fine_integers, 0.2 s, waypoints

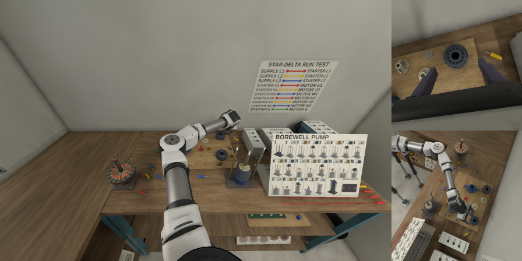R 980 10 97, 56 15 -81, 25 -97 -1, 86. Base. Camera 255 21 624, 78 19 -59, 24 -97 0
98002,1001,9690,-28880,-3591,-9291,8625,0,0,0

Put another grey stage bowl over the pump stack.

101196,2059,7410,-28871,-3567,-9298,8625,-16,-14,0
